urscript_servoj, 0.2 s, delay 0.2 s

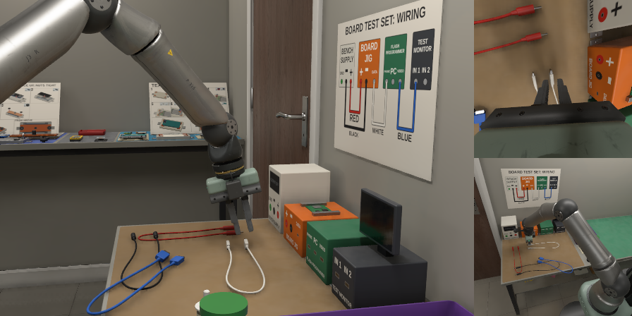R joints 53 47 -6 89 -7 34 -45, 342 -542 47, -3 -23 -97, -12 -97 23, 17. Torso joints 470. Camera -654 -332 365, 97 -19 -16, -19 -98 0
servoj([0.9329, 0.8119, -0.1116, 1.5573, -0.1205, 0.6014, -0.7877])
rq_move(215)
set_torso([0.470])

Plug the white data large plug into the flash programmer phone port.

servoj([0.7242, 0.8170, -0.3191, 1.7279, -0.2305, 0.3119, -0.5888])
